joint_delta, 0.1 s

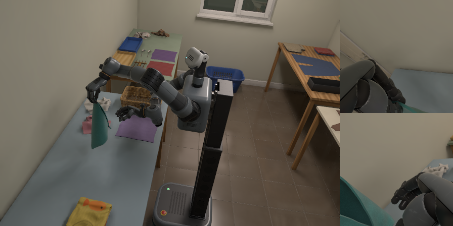R joints 51 19 -81 117 -19 -110 165, 487 97 1088, 75 51 -43, 56 -83 1, 42, tips 17 17 124, 26 76 125, 6 76 125, -15 76 121. L joints 137 55 -123 104 95 -85 114, 611 183 1244, 4 8 -100, -58 -81 -9, 0, tips 12 -37 123, 23 -47 124, 6 -53 126, -13 -48 121. Torso joints 711. Base. Camera 62 1423 2098, 7 -82 -57, -98 -15 9

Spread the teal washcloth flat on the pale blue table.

R501494502493501498500499t500500500i500500500r500500500 Lt509469486i498517492m500513494r499499500 B500500500
